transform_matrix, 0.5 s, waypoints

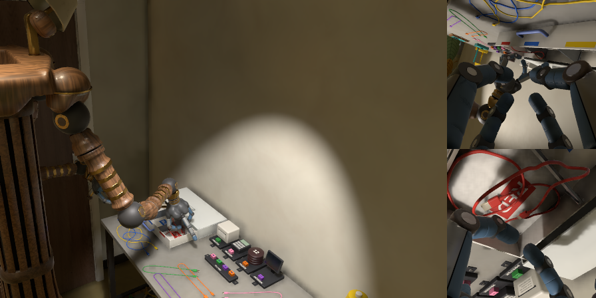R 648 -118 73, 30 -2 -95, 95 -6 30, 16, tips 0 -18 162, 139 0 163, 0 17 162, -139 0 163. L 418 180 170, 48 -75 -46, 13 57 -81, 40, tips 0 29 179, 29 0 179, 0 -30 179, -29 0 179. Base. Camera -294 -1619 1277, 57 72 -38, 80 -60 6
right matrix: 0.061 0.953 0.298 0.648 0.998 -0.059 -0.018 -0.118 0.000 0.299 -0.954 0.073; gripper: 0.016; thumb: 0.000 -0.018 0.162; index: 0.139 0.000 0.163; middle: 0.000 0.017 0.162; ring: -0.139 0.000 0.163
left matrix: -0.869 0.126 0.479 0.418 -0.330 0.573 -0.750 0.180 -0.369 -0.810 -0.456 0.170; gripper: 0.040; thumb: 0.000 0.029 0.179; index: 0.029 0.000 0.179; middle: 0.000 -0.030 0.179; ring: -0.029 0.000 0.179
base: 0.000 0.000 0.000

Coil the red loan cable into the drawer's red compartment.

right matrix: 0.060 0.941 0.333 0.608 0.998 -0.057 -0.020 -0.158 0.000 0.333 -0.943 0.165; gripper: 0.019; thumb: 0.000 -0.019 0.163; index: 0.146 0.000 0.157; middle: 0.000 0.019 0.163; ring: -0.146 0.000 0.157
left matrix: -0.869 0.125 0.479 0.418 -0.330 0.574 -0.750 0.180 -0.369 -0.809 -0.457 0.170; thumb: 0.000 0.030 0.179
